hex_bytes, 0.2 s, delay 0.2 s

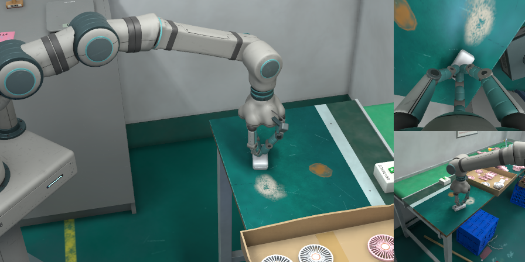R 141 1157 1400, 1 100 1, -100 1 3, 0, tips 0 -9 180, 9 5 180, -7 5 180. Camera 1201, -2 61 79, 100 3 0

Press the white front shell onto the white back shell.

80183080D800800800FFF80082C7E87C87DA7DC8377DA7DC
